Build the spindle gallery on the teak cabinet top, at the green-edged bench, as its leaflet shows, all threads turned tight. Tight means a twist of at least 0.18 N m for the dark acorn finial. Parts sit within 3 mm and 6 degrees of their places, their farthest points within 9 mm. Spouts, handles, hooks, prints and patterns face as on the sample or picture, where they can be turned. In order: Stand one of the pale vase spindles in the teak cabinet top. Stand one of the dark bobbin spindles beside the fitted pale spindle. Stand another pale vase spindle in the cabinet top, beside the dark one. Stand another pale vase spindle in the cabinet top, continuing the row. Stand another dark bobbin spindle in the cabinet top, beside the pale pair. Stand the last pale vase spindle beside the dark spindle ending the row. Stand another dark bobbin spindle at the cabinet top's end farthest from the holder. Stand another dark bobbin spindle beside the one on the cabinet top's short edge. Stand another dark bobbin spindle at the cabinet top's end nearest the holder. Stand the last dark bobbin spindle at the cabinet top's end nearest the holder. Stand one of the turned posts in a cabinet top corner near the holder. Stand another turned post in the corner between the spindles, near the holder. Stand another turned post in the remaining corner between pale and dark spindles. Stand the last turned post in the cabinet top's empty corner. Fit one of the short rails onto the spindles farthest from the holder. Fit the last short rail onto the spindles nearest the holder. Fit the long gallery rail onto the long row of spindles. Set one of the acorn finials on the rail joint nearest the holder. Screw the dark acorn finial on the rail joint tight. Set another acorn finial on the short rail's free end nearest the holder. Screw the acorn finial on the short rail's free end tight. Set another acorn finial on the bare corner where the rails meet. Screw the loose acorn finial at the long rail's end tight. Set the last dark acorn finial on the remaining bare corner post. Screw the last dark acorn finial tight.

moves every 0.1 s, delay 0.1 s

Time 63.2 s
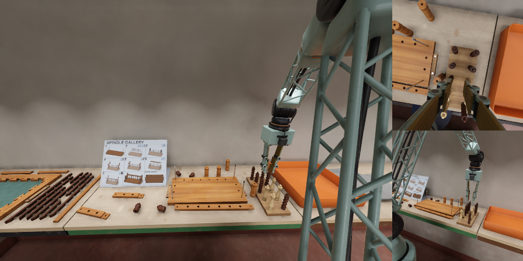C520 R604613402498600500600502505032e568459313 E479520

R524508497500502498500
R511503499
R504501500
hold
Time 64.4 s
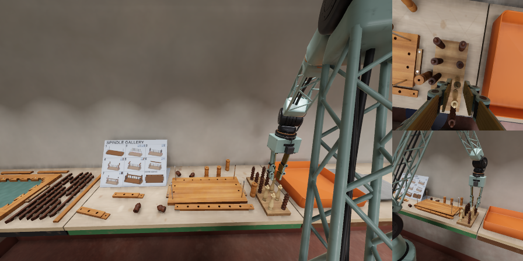C520 R612623401501600500600499503032e574462318 E479520

R500503500
hold
R500500500500500500468
hold
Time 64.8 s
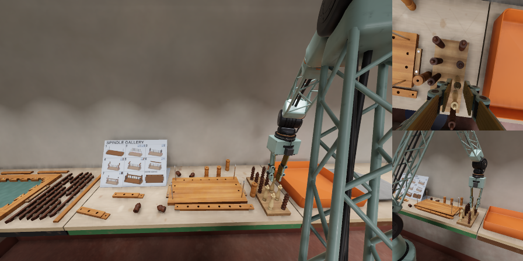C520 R612624401501600500600499503032e574463319 E479520

hold
hold
hold
hold
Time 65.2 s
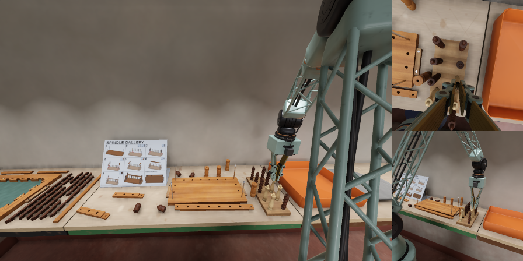C520 R612624401501600500600499503008e574463319 E479520

R500498500
R500492500
R500483500
R500470500
R499460500
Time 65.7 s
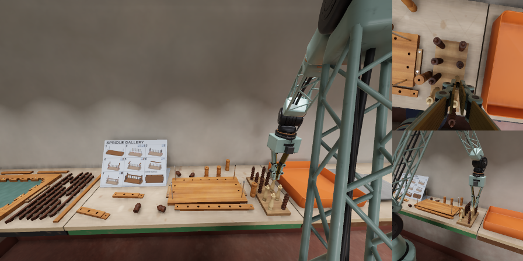C520 R612621401501600500600499503008e573462317 E479520

R494452501
R488452502
R476456505
R465465507
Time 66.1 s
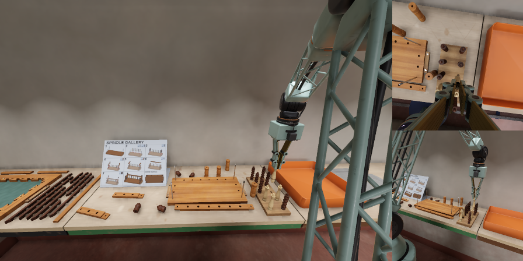C520 R610602401501600501600499503008e568457307 E479520

R455477509
R450488509
R448497510
R447503510
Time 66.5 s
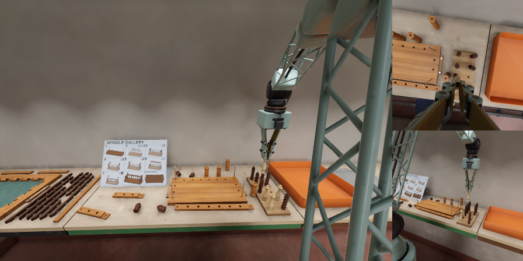C520 R593591404503600500600497503008e559455303 E479520

R447509511
R447512510
R448514510
R448515510
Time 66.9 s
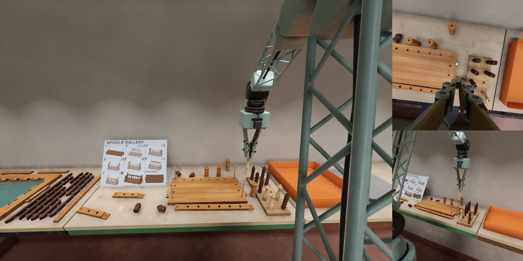C520 R571593408503600500600497503008e553455305 E479520

R448515510
R448515510
R448515509
R448516509
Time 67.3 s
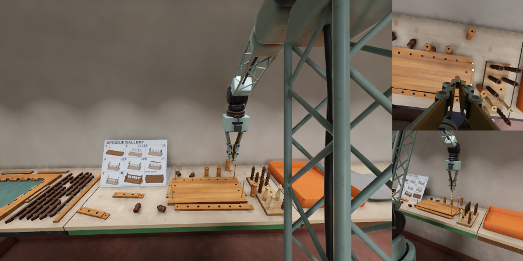C520 R550599413503600499600497503008e546457310 E479520

R449515510
R448515510
R448516510
R448516509
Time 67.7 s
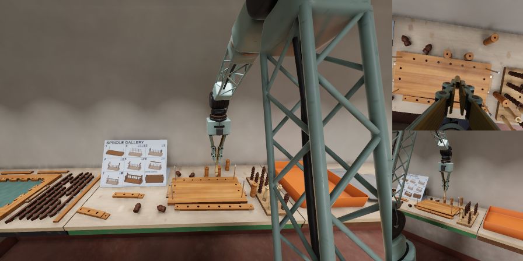C520 R528605417503600499600497503008e538459317 E479520

R448516510
R448515510
R448515510
R448516509
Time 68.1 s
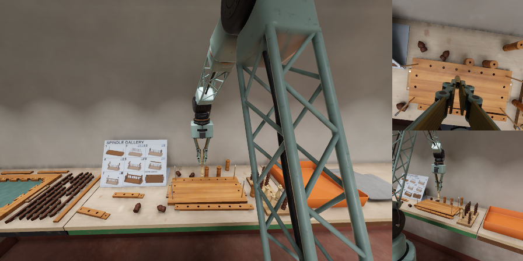C520 R507611421503600499600497503008e528463324 E479520

R451515509
R455514508
R465511507
R477508504
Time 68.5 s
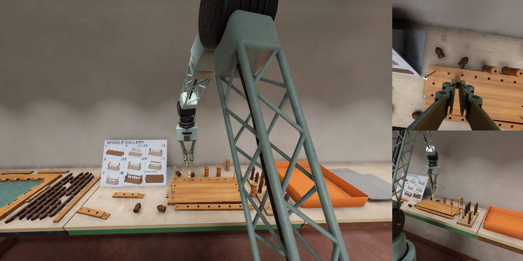C520 R487617424502600499600498503008e518468331 E479520

R489504502
hold
R499500500
hold
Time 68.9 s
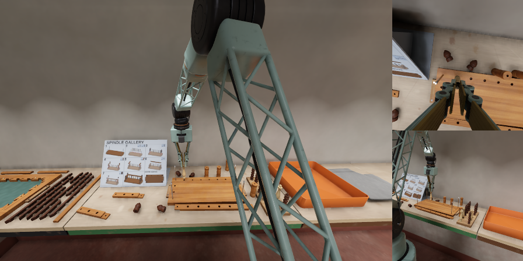C520 R480619425501600500600499503008e515470333 E479520

R500501500
R500505500
R500508500500500501500
R500510500
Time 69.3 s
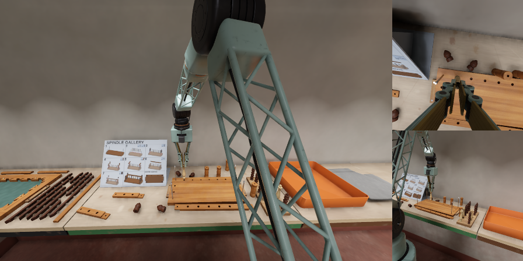C520 R480619425501600500600499503008e515470333 E479520

R500509500
R499509501
R499509500
R499508500
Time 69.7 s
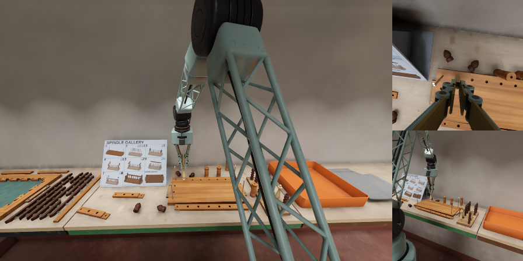C520 R480623426500600500600500503008e515471335 E479520

hold
hold
R500509500
R500512500
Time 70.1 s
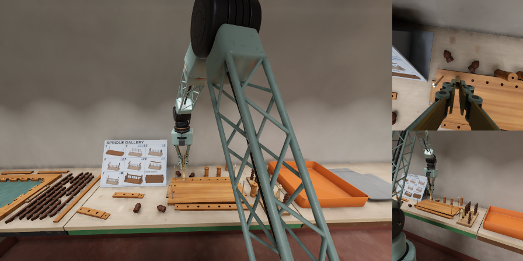C520 R480624426500600500600500503008e515471335 E479520

R500511500
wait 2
R500508499
R500505500
R500502500
R500501500500500500510
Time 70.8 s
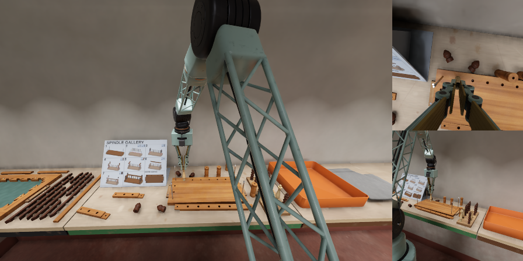C520 R480624426500600500600500503008e515472336 E479520

R500500500500500500505
hold
R500501500
R500500499500500500518
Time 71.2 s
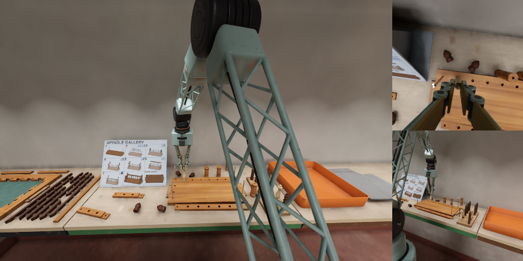C520 R480624426500600500600500503015e515472336 E479520

R500493500
R502484500
R516479498
R532479496
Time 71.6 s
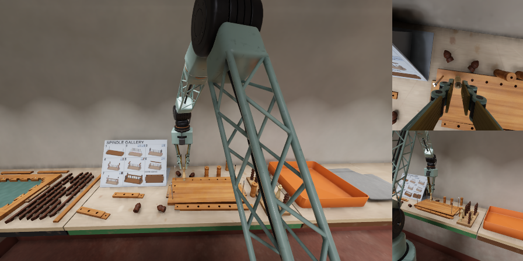C520 R481621426500600500600500503028e515471334 E479520

R545486495
R551494495
R554498495
R555498494
